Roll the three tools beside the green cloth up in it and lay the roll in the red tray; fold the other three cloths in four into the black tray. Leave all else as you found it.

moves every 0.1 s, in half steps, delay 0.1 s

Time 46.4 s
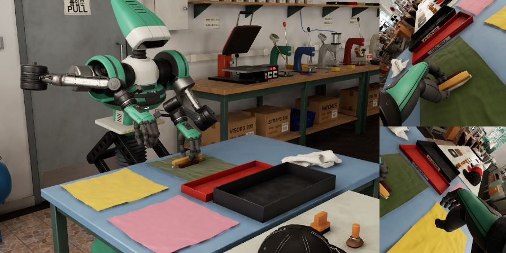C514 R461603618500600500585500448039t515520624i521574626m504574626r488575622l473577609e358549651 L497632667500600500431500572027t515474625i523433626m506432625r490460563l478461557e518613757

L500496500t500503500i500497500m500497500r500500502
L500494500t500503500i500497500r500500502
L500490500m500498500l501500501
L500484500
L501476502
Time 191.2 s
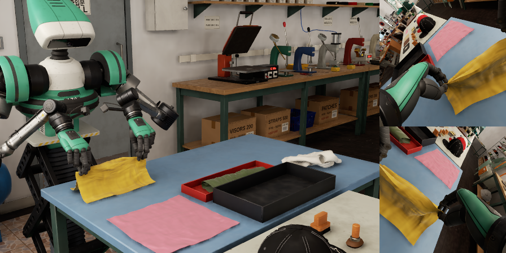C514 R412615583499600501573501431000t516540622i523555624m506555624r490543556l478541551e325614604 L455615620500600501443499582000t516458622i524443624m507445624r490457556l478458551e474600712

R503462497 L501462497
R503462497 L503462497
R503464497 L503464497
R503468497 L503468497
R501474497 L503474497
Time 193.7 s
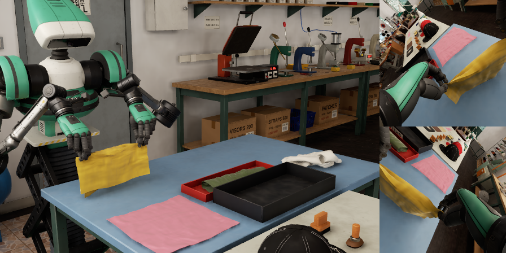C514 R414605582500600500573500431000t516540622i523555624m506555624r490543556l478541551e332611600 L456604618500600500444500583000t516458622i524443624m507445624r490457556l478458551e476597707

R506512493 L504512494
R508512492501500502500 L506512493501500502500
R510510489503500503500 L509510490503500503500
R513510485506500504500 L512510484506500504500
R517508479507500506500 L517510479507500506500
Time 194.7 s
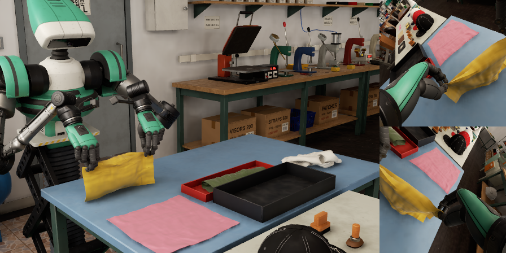C514 R421611574491599510572513432000t516540622i523555624m506555624r490543556l478541551e340609598 L463611610492599510445487582000t516458622i524444624m507445624r490457556l478458551e475596701

R517514479508500508500 L517514479510500507500
R517516479510500507500 L517516479510500507500
R517516479510500507500 L517516479508500508500
R517516479508500508500 L517516479508500508500
R516514482508500508500 L515516480508498508500
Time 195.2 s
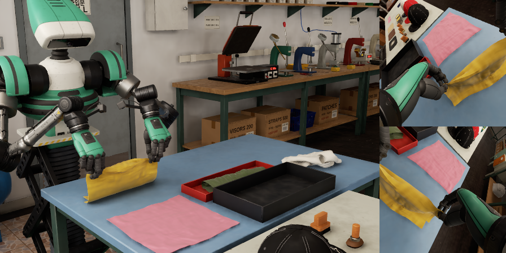C514 R425615569484597518571524433000t516540622i523555624m506555624r490543556l478541551e346606596 L467615605485597518446477581000t516458622i524444624m507445624r490457556l478458551e473595695

R516514482508500508500 L516516482510500507500
R514516483510500507500 L514514483510500507500
R515514485509500505500 L515514485510500507500i499504499
R513514485510500507500 L512514484508500508500
R513514485508500508500 L513514485508500508500t500491497
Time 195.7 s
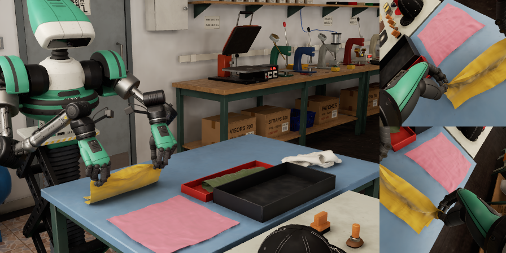C514 R428619565478594526569534436000t516540622i523555624m506555624r490543556l478541551e352603594 L471619601478594526448466578000t516458622i523444624m507445624r490457556l478458551e472593688

R511514486508500508500 L513514485508500508500
R511514486508500508500 L511514486508500508500i499505498
R511514486508500508500 L511514486508500508500m499505498
R511514486508500508500 L511514486510500507500
R512514488510500507500 L511514486510500507500
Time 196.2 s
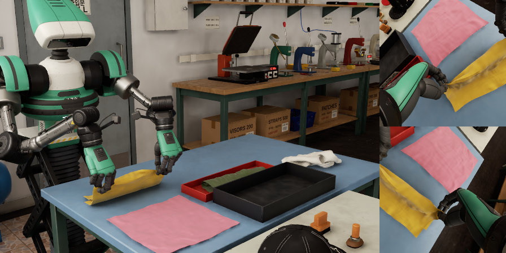C514 R431623561471590533566543439000t516540622i523555624m506555624r490543556l478541551e358599593 L474622598472590533450457575000t516458622i523444624m506446624r490457556l478458551e471591682

R512514488510500507500e517476488 L510514487508500508500
R512514488508500508500e515472485 L511514486508500508500
R511514486508500508500e516472486 L511516486510500507500
R510514487509500505500e520474491 L511514486510500507500
R510514489509500505500e521474493 L510516489507500506500
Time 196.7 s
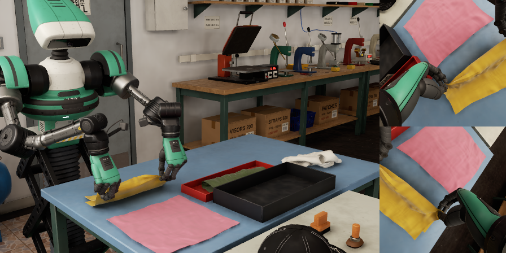C514 R434626558465585540563553443000t516540622i523555624m506555624r490543556l478541551e363592590 L477626594465585541454447571000t516458622i523444624m506446624r490457556l478458551e468587675

R510514489507500506500e522472495 L509514490507500506500
R509514490505500507500e522474495 L507516490507500506500
R507512490505500507500e523476497 L506512489507500506500
R508514492507500506500 L507514490506500504500
R506512493506500504500 L508510492504500505500
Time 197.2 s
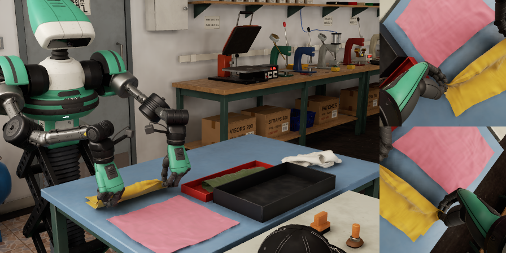C514 R436630556460580545559560446000t516540622i523555624m506555624r490543556l478541551e369585590 L479630592461580546457440567000t516458622i523444624m506446624r490457556l478458551e465582668

R506508493503500503500 L507510495503500503500
R505506496503500503500 L505508496503498503500
R503506497 L502506495
R502506499501500502500 L503504497503500501500
R503504497501500502500 L501504497
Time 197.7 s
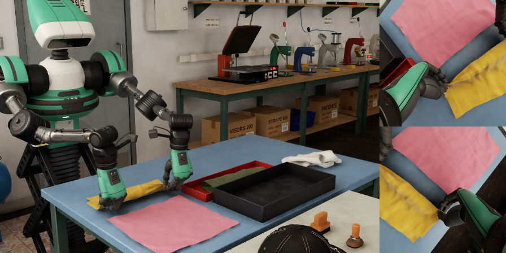C514 R437632555459577548558563448000t516540622i523555624m506555624r490543556l478541551e373582590 L480632591459577548458437565000t516458622i523444624m506446624r490457556l478458551e462579664

hold
L500500500500500500500
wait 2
Lt501491497
R500498500t500506498i500497499m500498499r500500502l501500501 L500498500t500495498i499502499m500502499r500501502l500501501
R500496500t500497501i500503501m500504501r500499504l501497503 L500496500t500505501i500497501m500496501r500502506l501501503
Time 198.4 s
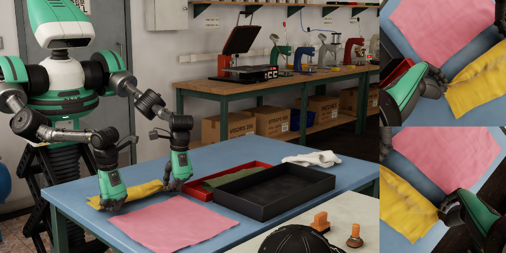C514 R437632554458577548558563448000t516540622i523555624m506555624r490542557l478541551e374580591 L480632591459577549458437565000t516458622i523444624m506446624r490457556l478458551e462578663

R500494500t499493502i501505501m501506501r500499506l501498507 L502494499t499508502i501496501m500494501r501503507l501502507
R499494498499500498500t499487502i501511501m501511501r500499504 L502494499497500499500t499515502i501490501m500488501r500502507l501501504
R501494497t500493501i501504500m500504501l500500504 L503494501t499507501i500497500m500496500
R500494496497500499500t500492500i500506500m500506500r500500502 L504494500497500499500t500508500i500494500m500494500r500500502l500500502
R502490495497500497500t500498500i500501500m500501500l500500502 L505490498t500502500i500498500m500499500r500500502
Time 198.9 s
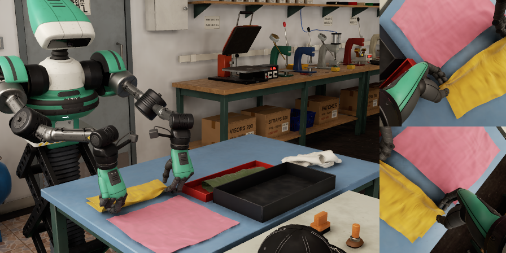C514 R438631554459578548558562448019t515530624i524564625m506564625r490541563l478539558e374580590 L480631590459578547458438566018t515470624i524437625m506436625r490460565l479460557e463578664

R502490490497500497500t500493500i500507500m500507500r500500502 L509488496497500497500t500507500i500493500m500493500
R501486488497500497500t500498500i500502500m500502500r500500502 L511486495t500503500i500498500m500498500l500500501
R501480487494500496500t500493500i500507500m500507500 L514482496496500495500t500507500i500493500m500493500
R500474485493500494500t500498500i500502500m500502500r500499501 L514474496493500494500t500502500i500498500m500498500l500500501
R498466486492500492500t500494500i500506500m500506500r500499501 L513464499490500491500t500506500i500494500m500494500
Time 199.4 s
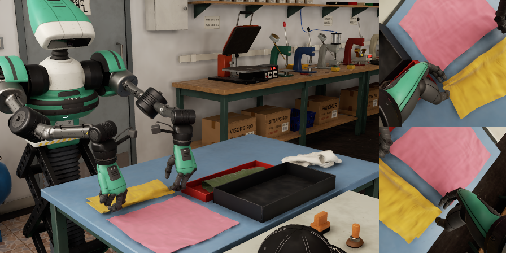C514 R438627550462581544560558445033t515523624i524571625m506572625r490541565l478539560e372580589 L484627589462581545456442568033t515477624i524429625m506429625r490460566l478460559e464577664

R500460489490500491500 L511460500489500490500i500496500l501501501
R499472494492500492500 L505472502
R500490500497500497500
R498500501 L500500500500500500500
hold
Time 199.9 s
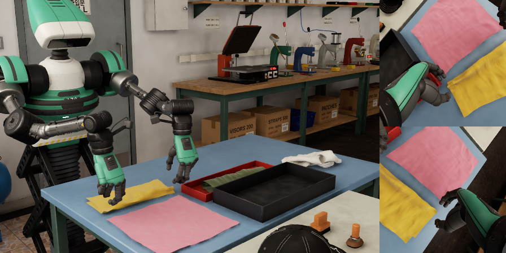C514 R438622549465585540563552442041t515519624i524575625m506575625r490540566l478539560e369581588 L485622589466585540453447571041t515481624i524425625m506425625r490460566l479461560e467578668

Rt500498500i500501500m500501500 Lt500503500i500498500m500497500
R498496501499500498500 L496494502497504499500t500505500i500496500m500496500
R496492500497500497500 L495490502496508495500m500496500
R491488500494500496500 L491488504492512492500
R487486501491500495500 L486486504490514491500
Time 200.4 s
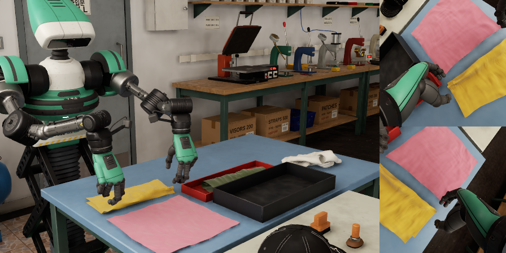C514 R437621548467587538564550441043t515517624i524576625m506576625r490540566l478539560e367582587 L484621589470587539455451575050t514486624i524421625m506421625r490460566l479461560e468580670

R484484503489500494500 L482480504486520489500
R481482502487498490500 L480478504485524487500
R478482501487498490500 L476480506486526489500e516514530
R478484501487500490500 L474484505485528491500e515512528
R478488499487500490500 L475488502485528491500
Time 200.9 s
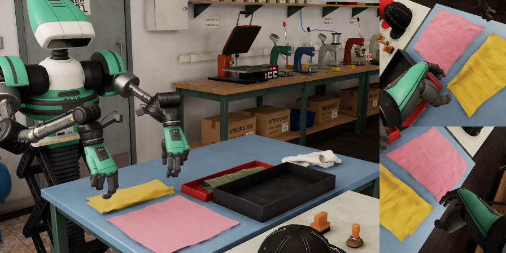C514 R433617548473592527567538437044t515517624i524576625m506576625r490540566l478539560e357589586 L480616590487594532469465588050t514486624i524421625m506421625r490460566l479461560e471584677

R478490499486500489500 L475494502486528493500
R475494498486500489500 L475498502487530495500
R475496498486500489500 L475498502487530495500
R473500499488500488500 L473498503486530498500
R473502499488500488500 L473498503486530498500
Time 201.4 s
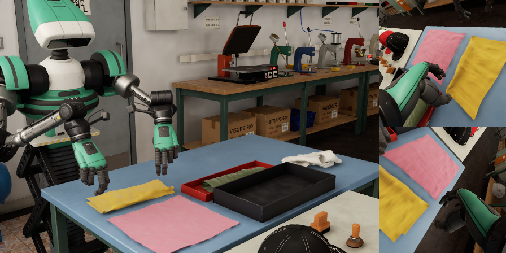C514 R427616547484597515571522433044t515517624i524576625m506576625r490540566l478539560e346595586 L473616590499598522492478597050t514486624i524421625m506421625r490460566l479461560e473588683

R472504497488500488500 L472500501487530499500
R474504496488500488500 L471498500486532502500
R472508495490500487500 L471500500486532504500
R474510496491500489500 L473498499488530503500
R477510497491500491500 L475500498491526504500
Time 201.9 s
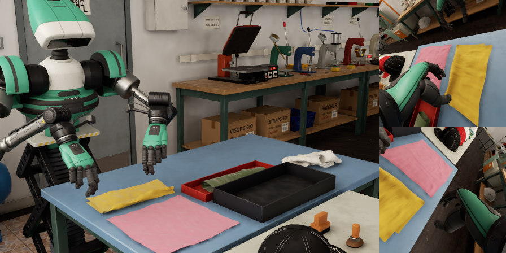C514 R421617546495600505573508432044t515517624i524576625m506576625r490540566l478539560e333600588 L466616589503599510520490597050t514486624i524421625m506421625r490460566l479461560e473592687

R481508495492500492500e459506507 L479498498491522504500
R484508498493500494500 L487500499493516503500
R488506499496500495500 L491500500496512502500
L494500501
hold
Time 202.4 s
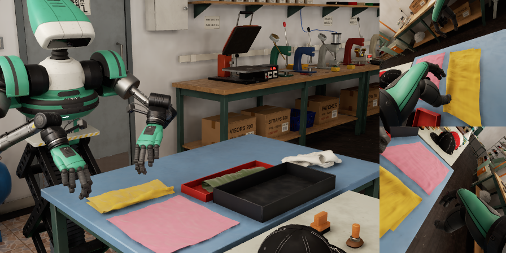C514 R417619545500600500573500431044t515517624i524576625m506576625r490540566l478539560e326601590 L463616588502600505533495594050t514486624i524421625m506421625r490460566l479461560e472593688

R500500500
hold
L500500500500502500500t501501500i500498500m500499500
L497500497498508501500
L491500495498514501500m500499500
L487502495497522503500t500501500
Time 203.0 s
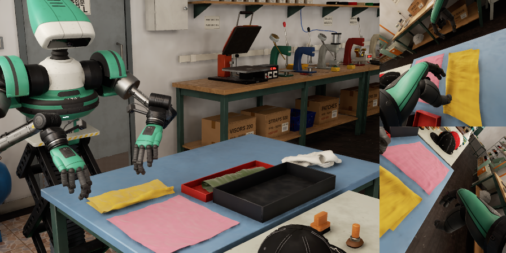C514 R417619545500600500573501431044t515517624i524576625m506576625r490540566l478539560e326601590 L462616588502600504538496592052t515487624i524419625m506420625r490460566l479461560e472593687

L484506494497530503500
L482512493496534502500
L479516492496534502500
L479522492496532502500
L480526494496530502500
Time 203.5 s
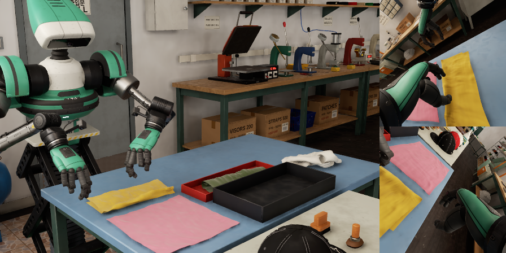C514 R417619545500600500573501431044t515517624i524576625m506576625r490540566l478539560e326601590 L457619586500600501562499578053t515487624i524419625m506420625r490460566l479461560e470593683

L480530494498528501500
L482534495498526501500
L484540494500522500500
L485548496500518500500
L488546497500514500500
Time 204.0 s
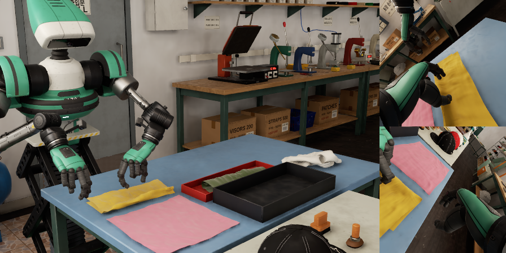C514 R417619545500600500573501431044t515517624i524576625m506576625r490540566l478539560e326601590 L453629584500600500578500563053t515487624i524419625m506420625r490460566l479461560e466594679

L493538499500508500500
L496520500500504500500
L498508501
hold
hold
hold
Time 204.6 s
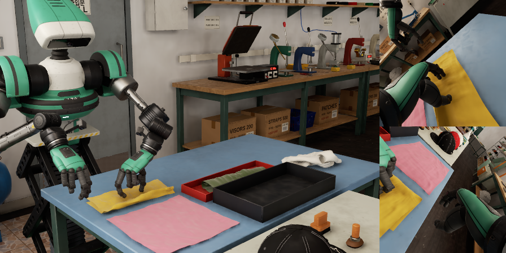C514 R417619545500600500573501431044t515517624i524576625m506576625r490540566l478539560e326601590 L452634584500600500581500559053t515487624i524419625m506420625r490460566l479461560e464595678

L501502502
L501504502
L500506500
L500508500
L500508500
L500508500
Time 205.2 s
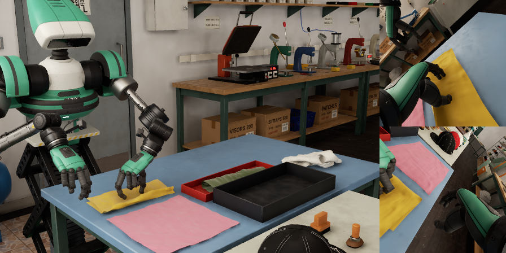C514 R417619545500600500573501431044t515517624i524576625m506576625r490540566l478539560e326601590 L452636584500600500581500559053t515487624i524419625m506420625r490460566l479461560e464595678

L500506500
L500508500
hold
Lm500499500
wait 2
Lt500496500i500502500m500501500
Lt500490500i500505500m500504500r500499498l500499498
Lt500484498i499508499m500507499r500500497l500500497
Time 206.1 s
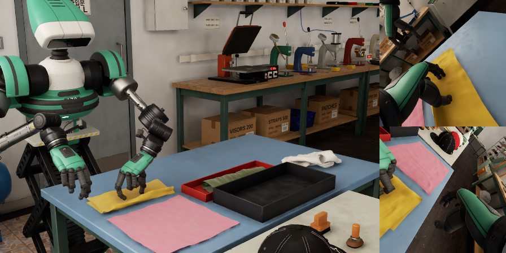C514 R417619545500600500573500431044t515517624i524576625m506576625r490540566l478539560e326601590 L452636584500600500581500559052t515487624i524420625m506420625r490460566l479461560e464595678

Lt501483498i499507499m500507499r500500497
Lt501487498i499507499m500507499r500500497l501500497
Lt500495500r500500497
L501506502t500500501i500503500m500502500r500500498
Lt499505502i501499501m500499501r500500501l500500501
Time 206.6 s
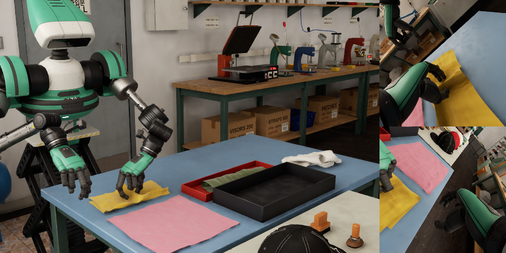C514 R417619545500600500573500431044t515517624i524576625m506576625r490540566l478539560e326601590 L451637584500600500581500559026t516470623i523430624m506429624r490460561l479461555e464595678

Lt499510502i501496501m500496501r500500502
L501508502t499512502i501495501m500495501
Lt499512501i500495501r500500502l500500502
Lt500512501r500500502
Lt500511501r500500502l500500502
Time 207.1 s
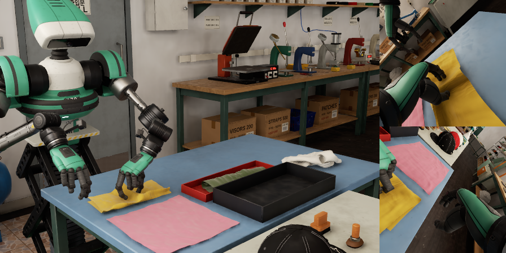C514 R417619545500600500573500431044t515517624i524576625m506576625r490540566l478539560e326601590 L451636584500600500581500559039t515479624i524425626m506425625r490460564l479461558e464595678

L503508501t500509501i500498500l500500502
Lt500499500i500501499
Lt501491499i500504499m500503499r500499499l500500499
L502508504t501485498i500507499m500506499r500500497l501500497
Lt501482497i499508499m500507498
Lm500505499r500500497l501499497
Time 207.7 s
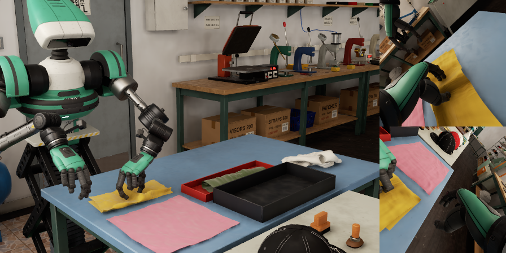C514 R417619545500600500573500431044t515517624i524576625m506576625r490540566l478539560e326601590 L452637584500600500581500559030t515473623i523429625m506428624r490460563l479461557e464595678

L500506500t501492499i500505500m500504500r500500497
Lt500496499i500505500m500504500l500500498
L503506501t500499500i500503500r500500497l500500498
Lt500502501m500502500l500500498
L501508502t499504502i500500501m500500501r500499498l500499498
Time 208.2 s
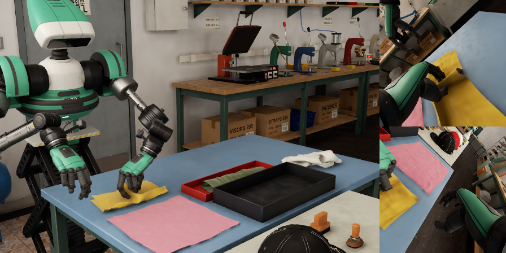C514 R417619545500600500573500431044t515517624i524576625m506576625r490540566l478539560e326601590 L451637584499600500581501559013t516463621i523436624m506434623r491460559l479460554e464596678

L501508502t499505502m500499501
Lr499498500l500499500
Lt500505502i501498501m500499501l500500501
Lt500506502i501497501m500498501r500500503l500500503
Lt500508502i501496501m500498501r500501504l500501503
Lt499509502i500496501m500498501l500500504
L501508502t499510502i500495501m500498501r500500502l500500502
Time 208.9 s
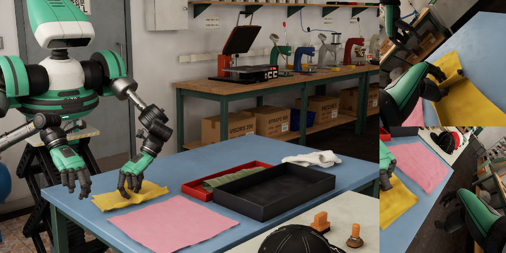C514 R417619545500600500573500431044t515517624i524576625m506576625r490540566l478539560e326601590 L451636584499600500580501559018t516467623i523435625m506433625r490459561l478460556e464596678

Lt499510501r500500502l500500502
Lt500510501i501496500m500498500r500500502
Lt500509501r500500502
L503508503t500505501i501500500m500501500r500500502l501500501
Lt500497500i500502500l501501501
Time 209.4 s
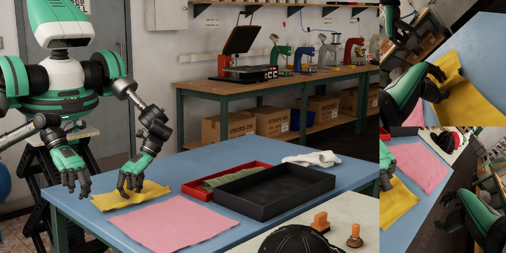C514 R417619545500600500573500431044t515517624i524576625m506576625r490540566l478539560e326601590 L451636584500600500581500559028t515474624i524431625m506431625r490459564l478460558e464595678

Lt501490498i499506499m500505499r500500499l501501499
Lt502484496i499508498m500507497r500500497l500500498
Lm500507497l501500497
Lt501491498i499505499m500505499r500500497
Lr500500497l501499498
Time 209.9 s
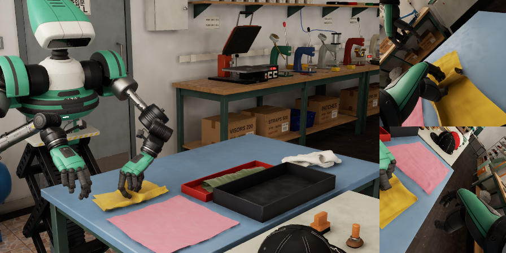C514 R417619545500600500573500431044t515517624i524576625m506576625r490540566l478539560e326601590 L452637584500600500581500559008t516461621i523439624m506438623r490460563l479460556e464596678

L501506502t500496499i500503500m500503500l500500498
L501508502t500495499i500503500m500504499r500500497l500500498
Li500504500l500500498
Lt500495498m500505499r500499497l500499498
Lt500495498i500504499l500499498
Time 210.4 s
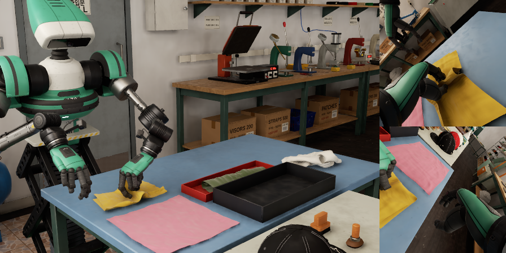C514 R417619545500600500573500431044t515517624i524576625m506576625r490540566l478539560e326601590 L451637584499600500581501559002t517459621i523441624m506441623r490460559l479460553e464596678

Lt500494498m500504499
Li499504499r499499499l500499499
hold
Li499504499r500499499
Lt500493498m500504499r500498499
Li500505499
hold
hold
Lt500492497m499505498
Li499505498
L501508502
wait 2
L501504502
L501498502
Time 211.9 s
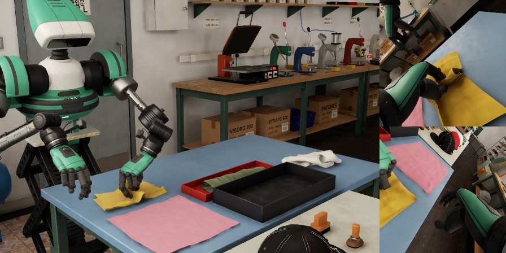C514 R417619545500600500573500431044t515517624i524576625m506576625r490540566l478539560e326601590 L451637584499600500581500559001t516458622i523443624m506443624r490457556l478458551e464596678

L503490501
L501482502
L500474500
L498472501
L500470500
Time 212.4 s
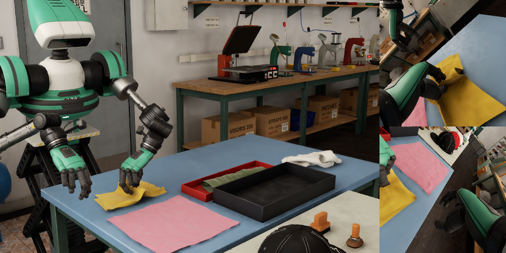C514 R417619545500600500573500431044t515517624i524576625m506576625r490540566l478539560e326601590 L452632584500600500581500559000t516458622i523443624m506443623r490457556l478458551e465594678

L501472502
L500470500
L500470500
L498470501
L498472501
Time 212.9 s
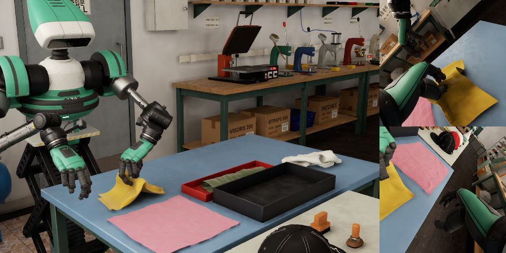C514 R417619545500600500573500431044t515517624i524576625m506576625r490540566l478539560e326601590 L452625584500600500580500559000t516458622i523443624m506443623r490457556l478458551e466592677

L500474500
L500476500
L500480500
L500486500
hold
